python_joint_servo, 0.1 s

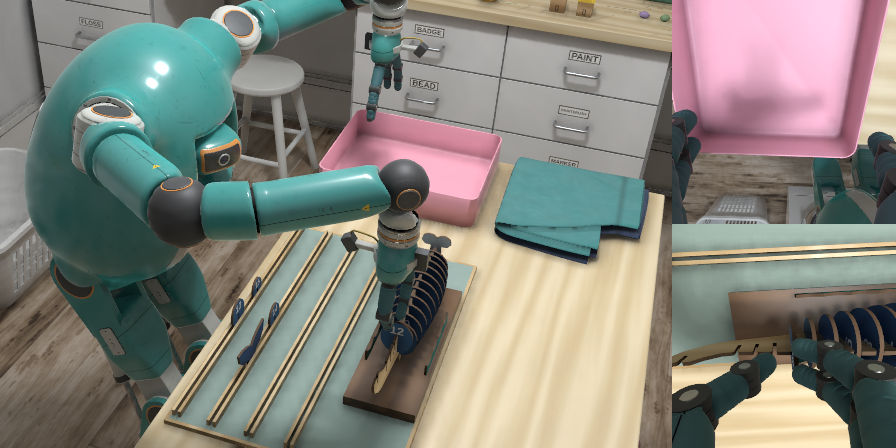R joints 104 69 -71 75 100 -96 -61, 575 -313 149, -1 4 -100, -1 100 4, 11, tips 0 -15 145, 12 14 146, -12 14 146. L joints 77 85 -28 124 -72 109 -28, 373 287 189, 1 0 -100, 0 -100 0, 126, tips 0 75 145, 12 -74 147, -12 -74 147. Torso joints 439. Base. Camera 830 -1384 1062, -25 78 -57, 94 33 4
right.servo_j([1.808, 1.204, -1.238, 1.302, 1.747, -1.679, -1.059])
right.gripper.move(0.011)
right.move_thumb(0.000, -0.015, 0.145)
right.move_index(0.012, 0.014, 0.146)
right.move_middle(-0.012, 0.014, 0.146)
left.servo_j([1.350, 1.483, -0.495, 2.159, -1.249, 1.908, -0.488])
left.gripper.move(0.126)
left.move_thumb(0.000, 0.075, 0.145)
left.move_index(0.012, -0.074, 0.147)
left.move_middle(-0.012, -0.074, 0.147)
torso.move(0.439)
base.move(0.000, 0.000, 0.000)

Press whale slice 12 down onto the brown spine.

right.servo_j([1.780, 1.212, -1.237, 1.320, 1.740, -1.655, -1.059])
right.gripper.move(0.012)
left.servo_j([1.349, 1.483, -0.496, 2.158, -1.250, 1.907, -0.489])
